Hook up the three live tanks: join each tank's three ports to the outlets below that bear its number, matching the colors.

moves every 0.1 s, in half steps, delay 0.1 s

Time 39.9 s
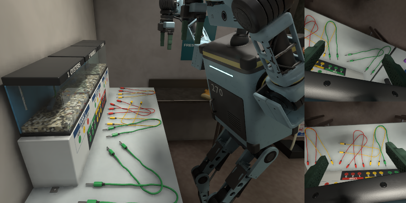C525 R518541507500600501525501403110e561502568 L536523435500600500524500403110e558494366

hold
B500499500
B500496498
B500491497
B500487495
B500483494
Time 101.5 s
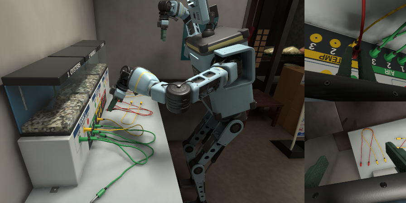C525 R520541595500600501506501400110e575502646 L444612457450586491518500402013e524572408

L503458403500506500500e544476444
L504456401500506500500e543474449
L506460402499508497500
L503460403500508500500
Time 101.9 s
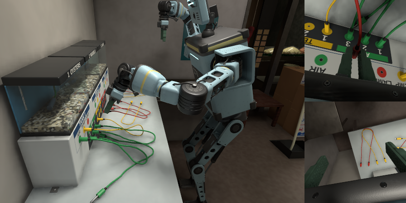C525 R520541595500600501507501400110e574502646 L445603436450586494512500401013e534567396

L499472405500506500500
L493502424500504500500
L483528449500504500500
L480540475
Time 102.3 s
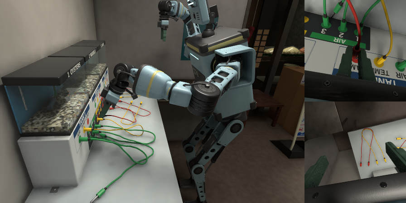C525 R521541594500600501506501400110e574502646 L444600418450587497508500400013e542564389

L483534493
L491522499
hold
hold
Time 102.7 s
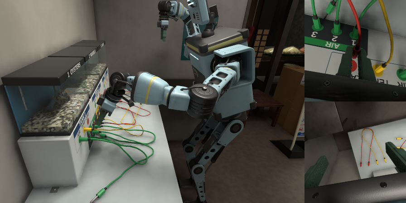C525 R520541595500600501507501400110e574502646 L441606415450587497507500400013e541567390

hold
L495494501
L488486500
L482486499
L482492499499500502500
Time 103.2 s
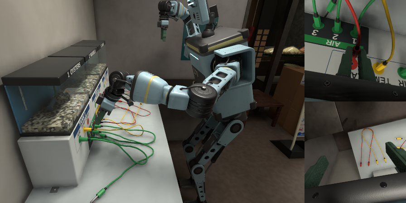C525 R520541595500600501507501400110e574502646 L440604415450587497507500400013e540567391

L482498499
L483498497
L480500498e487492511
L478500499
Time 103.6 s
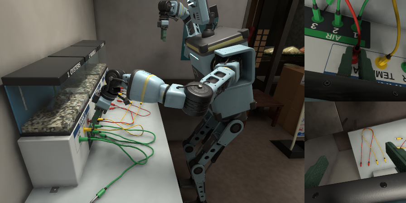C525 R520541595500600501507501400110e574502646 L436603415450586496507500400013e537567393

L473500498
L467500497
L473500498
L476500498
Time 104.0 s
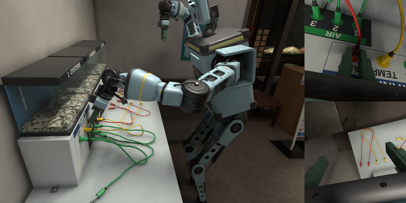C525 R521541595500600501507501400110e574502646 L434603415452588497507500400013e534565396

L489500498
L501500498
L504500500500500504500
hold
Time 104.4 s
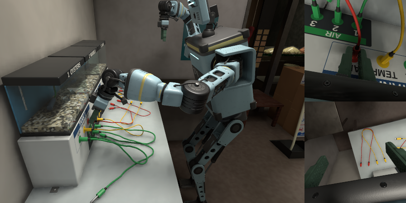C525 R520541595500600501506501400110e575502646 L434603415451587496507500400013e535566395

hold
hold
L499498502500500500514
L499496502
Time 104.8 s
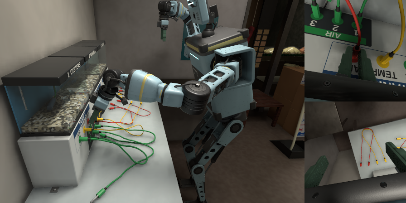C525 R520541595500600501506501400110e574502646 L434603415450586496507500400014e536566394

L506486501
L518474506500502500500
L531466522500512500500
L541468545500520500500
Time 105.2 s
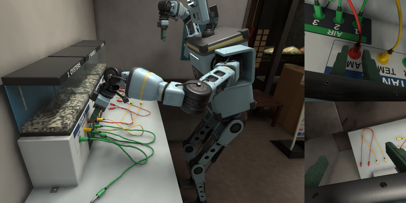C525 R520541595500600501507501400110e574502646 L436600416450586496507500400027e537565393

L537486563500528500500
L531506574501534498500
L528518576501536498500e503504499
L527518578501536498500
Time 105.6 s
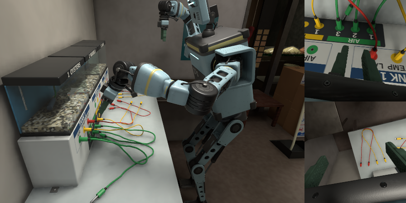C525 R521541595500600501506501400110e574502646 L444597428450586506486500401027e540565391

L528516579501538498500
L529518577500538500500
L529516577502536501500
L529518577503536499500
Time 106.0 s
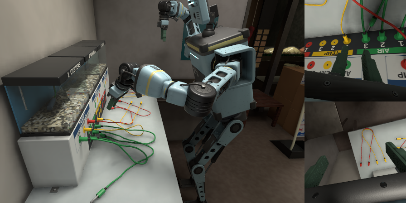C525 R520541595500600501507501400110e574502646 L450601445454586520460499409027e539566391

L529518577501536498500
L529518577500538500500
L529516577500538500500e481506517
L530516575500536500500e480504519
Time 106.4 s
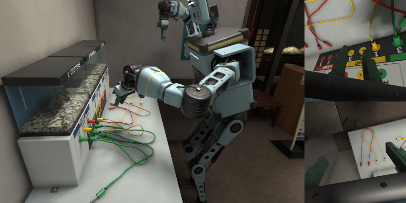C525 R520541595500600501507501400110e575502646 L457605462461586532436500423027e537570394

L530516575500536500500
L530518575501536498500
L530518575501536498500
L530518573500536500500
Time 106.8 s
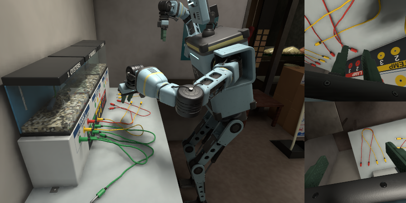C525 R520541595500600501507501400110e575502646 L464608479472587541417500444027e532572399

L531518574500536500500
L531518574500536500500
L531516574500536500500
L531516574501536498500e471506543
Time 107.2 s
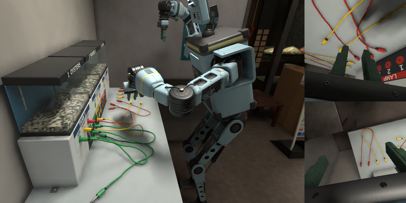C525 R520541595500600501507501400110e574502646 L471612495484587547405500469027e526575407

L530516573501536498500
L531516574500536500500
L531520571500532500500
L528526564500530500500
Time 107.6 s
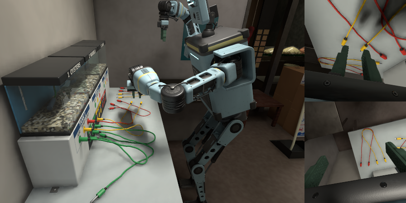C525 R520541595500600501507501400110e574502646 L478616511498587550400500496027e520577418

L517528547500520500500
L508526530500508500500
L505518515
hold
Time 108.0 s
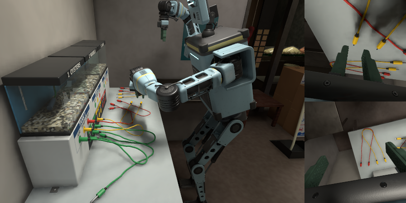C525 R520541595500600501507501400110e574502646 L482622522506587549401500511027e517581427

L500500500
hold
hold
hold
L499512506
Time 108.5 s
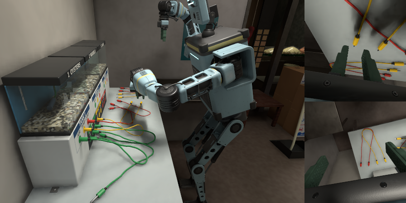C525 R520541595500600501507501400110e574502646 L482623522505587549401500511027e517581427

L499526513500502500497
L501540522
L502546524
L501544522
